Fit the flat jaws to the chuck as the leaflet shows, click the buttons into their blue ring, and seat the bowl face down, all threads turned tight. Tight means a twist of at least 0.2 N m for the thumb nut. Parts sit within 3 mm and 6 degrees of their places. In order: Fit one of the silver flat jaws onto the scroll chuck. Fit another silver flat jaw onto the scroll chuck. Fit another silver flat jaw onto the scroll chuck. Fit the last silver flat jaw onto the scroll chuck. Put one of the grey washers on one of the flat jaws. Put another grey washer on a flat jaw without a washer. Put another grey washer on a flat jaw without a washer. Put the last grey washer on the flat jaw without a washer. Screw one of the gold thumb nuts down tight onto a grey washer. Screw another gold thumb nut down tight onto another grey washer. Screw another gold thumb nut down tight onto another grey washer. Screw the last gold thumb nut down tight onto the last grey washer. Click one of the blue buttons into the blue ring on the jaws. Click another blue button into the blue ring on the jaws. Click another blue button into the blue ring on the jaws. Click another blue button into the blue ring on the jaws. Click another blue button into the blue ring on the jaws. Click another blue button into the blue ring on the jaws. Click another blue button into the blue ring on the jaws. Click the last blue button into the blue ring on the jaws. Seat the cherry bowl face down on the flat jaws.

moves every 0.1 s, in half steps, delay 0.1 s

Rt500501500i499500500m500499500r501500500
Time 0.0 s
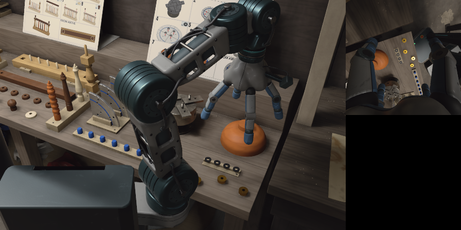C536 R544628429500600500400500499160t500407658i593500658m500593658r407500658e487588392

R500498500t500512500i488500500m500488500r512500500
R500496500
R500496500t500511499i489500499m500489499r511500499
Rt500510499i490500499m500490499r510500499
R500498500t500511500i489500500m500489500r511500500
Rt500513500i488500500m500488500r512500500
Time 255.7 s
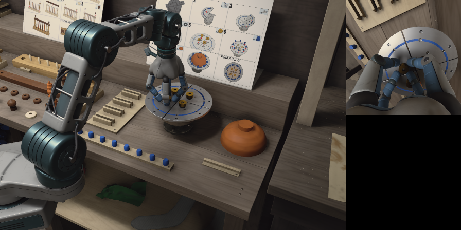C536 R495661496500600500600500506031t500475657i525500657m500525657r475500657e453585438

R500500500500378500500t500499500
R500500500500380500500
R500500500500380500500
R500500500498378500500e502510500
R500500500498378500500
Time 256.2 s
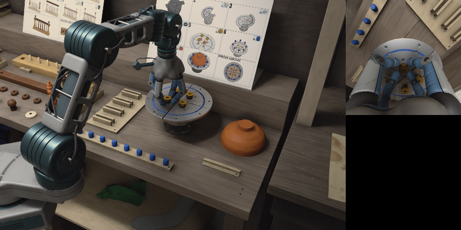C536 R495661496500600500541500591032t500474657i526500658m500525657r475500657e453585437

R500500500500378500500
R500500502500378500500
R500500500500380500500
R500500500500380500500
R500500498500378500500
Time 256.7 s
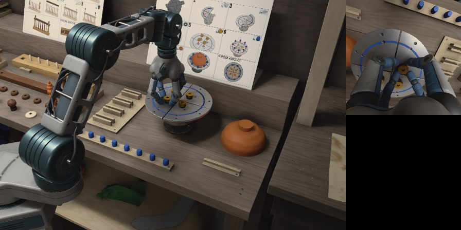C536 R495661496500600500437500577032t500474657i526500658m500525657r475500657e454586437

R500500500500378500500e500508498
R500498500500380500500
R500498500500380500500
R500500500500386500500
R500502500500426500500
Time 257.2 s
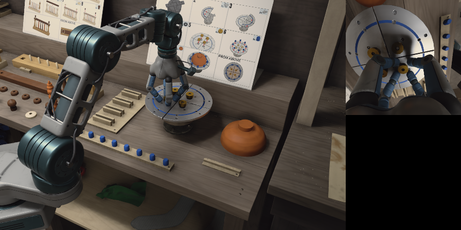C536 R495661496500600500402499479032t500474657i526500658m500525657r475500657e454588437

hold
hold
hold
Rt500505500i495500500m500496500r505500500
R500500500500504500500
Rt500505500i495500500m500496500r505500500
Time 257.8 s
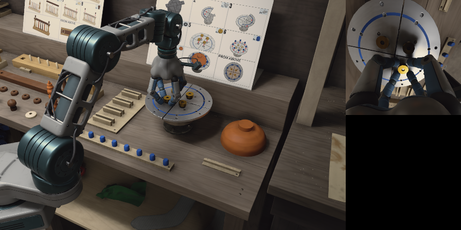C536 R495661496500600500414499449031t500475658i525500658m500525657r475500657e454588437

R500498500500504500500t500505500i495500500m500496500r505500500
R500498500500504500500t500501500i495500500m500496500r501500500
R498500500500512500500i499500499m500496500
R498500500500542500500t500505497i493500496m500494497r508500496
R500500500500576500500t500512494i484500491m500486492r518500491e499500496
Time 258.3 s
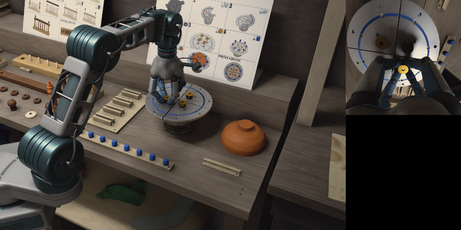C536 R495661496500600500411499454023t500479658i520500658m500520658r478500658e454588437

R500500500500598500500t500516492i478500488m500481489r522500488
R500498498500608498500t500516492i477500487m500479488r524500487
R500498500500610500500t500517492i475500486m500477487r526500486
R500498500500612500500t500518491i474500485m500476486r527500485e500500500
R500498498500612500500
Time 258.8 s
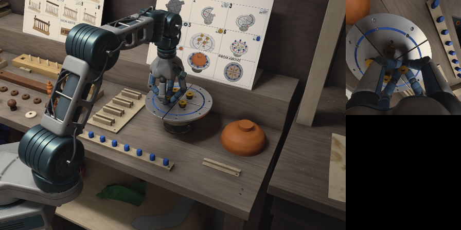C536 R495661496500600500407500536019t500481657i519500657m500519657r481500657e453587437

R500498498500610500500
R500498498500610500500
R500498498500610500500
R500498498500612500500
R500498498500612500500e502504500
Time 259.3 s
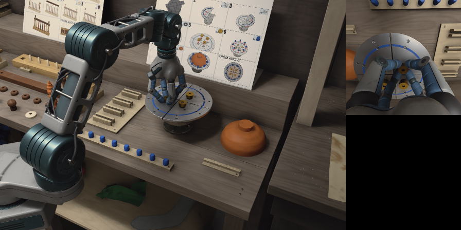C536 R495661496500600500480500598019t500481657i519500657m500519657r481500657e453586438

R500498498500610500500
R500498498500610500500
R500498498500610502500
R500498498500610500500
R500498498500610500500
